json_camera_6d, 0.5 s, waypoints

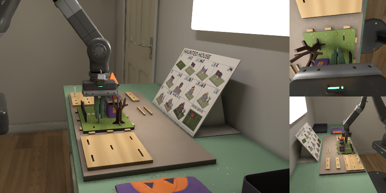R -158 64 935, -5 97 26, -95 4 -31, 3. Base. Camera 366, 4 -96 -26
{"arm": {"position": [-0.158, 0.064, 0.935], "rotation": [0.312, 0.259, -0.914, -0.949, 0.040, -0.313], "gripper": 0.003}, "base": [0.000, 0.000, 0.000]}

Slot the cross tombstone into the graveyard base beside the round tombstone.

{"arm": {"position": [-0.158, 0.063, 0.935], "rotation": [0.312, 0.260, -0.914, -0.949, 0.040, -0.313], "gripper": 0.016}, "base": [0.000, 0.000, 0.000]}
